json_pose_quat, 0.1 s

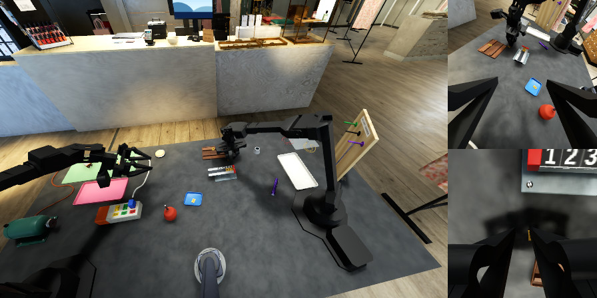R 428 -208 15, 2 -6 -100, 0 100 -6, 19. L 344 148 197, 0 -84 -54, -96 -16 24, 66. Camera -83 -22 668, 65 -19 -73, -27 -96 0
{"right": {"position": [0.428, -0.208, 0.015], "rotation": [0.011, -0.001, 0.999, -0.031], "gripper": 0.019}, "left": {"position": [0.344, 0.148, 0.197], "rotation": [0.384, 0.705, -0.524, 0.284], "gripper": 0.066}}

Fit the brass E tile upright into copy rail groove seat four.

{"right": {"position": [0.428, -0.206, 0.016], "rotation": [0.013, -0.002, 1.000, -0.024], "gripper": 0.020}, "left": {"rotation": [0.384, 0.706, -0.523, 0.284]}}
